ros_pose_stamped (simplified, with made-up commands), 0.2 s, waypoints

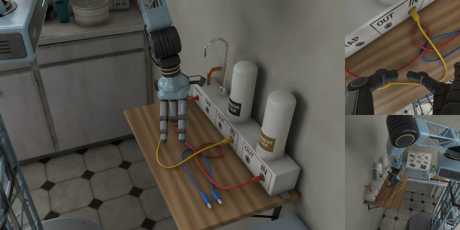R 548 64 951, 18 -10 -98, -43 -91 1, 19, tips 0 -22 158, 30 124 157, 0 20 160, -30 122 159. Camera 329 -821 1649, 16 78 -60, 98 -20 0
pose: {position: {x: 0.5478, y: 0.0645, z: 0.9513}, orientation: {x: 0.971, y: -0.216, z: 0.100, w: 0.027}}
gripper: {position: 0.0190}
thumb: {thumb_x: 0.0000, thumb_y: -0.0221, thumb_z: 0.1576}
index: {index_x: 0.0303, index_y: 0.1243, index_z: 0.1567}
middle: {middle_x: 0.0000, middle_y: 0.0201, middle_z: 0.1598}
ring: {ring_x: -0.0303, ring_y: 0.1224, ring_z: 0.1591}

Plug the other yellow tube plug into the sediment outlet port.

pose: {position: {x: 0.5424, y: 0.0735, z: 0.9507}, orientation: {x: 0.984, y: -0.130, z: 0.119, w: 0.018}}
gripper: {position: 0.0193}
thumb: {thumb_x: 0.0000, thumb_y: -0.0224, thumb_z: 0.1576}
index: {index_x: 0.0303, index_y: 0.1237, index_z: 0.1571}
middle: {middle_x: 0.0000, middle_y: 0.0205, middle_z: 0.1597}
ring: {ring_x: -0.0303, ring_y: 0.1254, ring_z: 0.1562}
